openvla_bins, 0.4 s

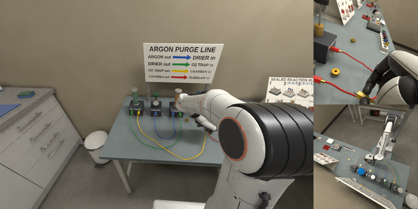R 317 146 762, 15 62 77, 96 7 -25, 0, tips 25 50 155, 27 77 157, 9 64 90, -15 61 81, -31 59 73. Base. Camera 1491, 0 -79 -62

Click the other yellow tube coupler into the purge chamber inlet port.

109 121 144 128 104 106 0 128 128 128 128 128 128 128 128 128 128 128 128 128 128 128 128 128 128
